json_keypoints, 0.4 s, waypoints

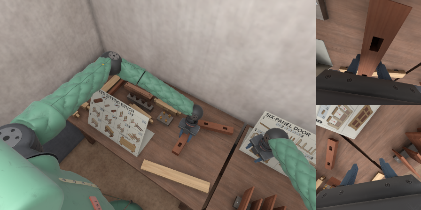R 812 -308 221, -2 8 -100, -39 -92 -6, 64. L 688 19 92, -33 -7 -94, 21 -98 0, 44. Base. Camera 234 -222 1193, 38 40 -83, 71 -70 -1
{"right": {"points": [813.9, -317.5, 340.7, 828.1, -270.0, 223.7, 795.5, -346.9, 218.4]}, "left": {"points": [728.3, 27.1, 205.1, 695.0, -12.4, 92.2, 681.6, 50.1, 92.4]}, "base": [0.0, 0.0, 0.000]}

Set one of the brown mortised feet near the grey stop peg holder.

{"right": {"points": [866.9, -251.8, 285.9, 881.2, -201.0, 170.2, 831.8, -268.3, 164.9]}, "left": {"points": [785.8, 86.5, 170.0, 748.7, 54.3, 57.3, 740.9, 107.5, 57.4]}}
